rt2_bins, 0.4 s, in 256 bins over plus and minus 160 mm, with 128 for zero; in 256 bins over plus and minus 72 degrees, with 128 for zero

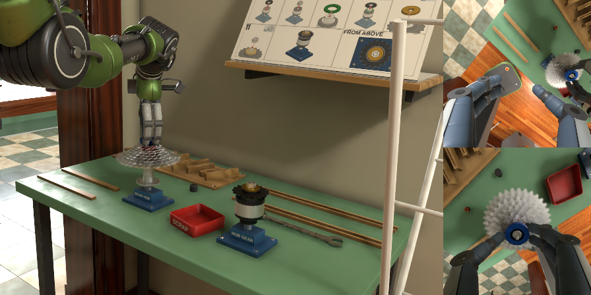R 521 143 160, 0 -1 -100, -26 -96 1, 38, tips 0 -29 145, 12 26 147, -12 27 147. L 372 253 285, 0 1 -100, 83 -56 0, 50, tips 0 34 145, 12 -33 147, -12 -33 146. Base. Camera 50 -757 435, 58 76 -28, 80 -60 5

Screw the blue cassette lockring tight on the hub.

0 128 127 128 128 128 214 167 128 127 128 128 130 128 128 130 128 128 128 128 128 128 128 152 128 128 128 128 128 128 128 128 128 128 128 128
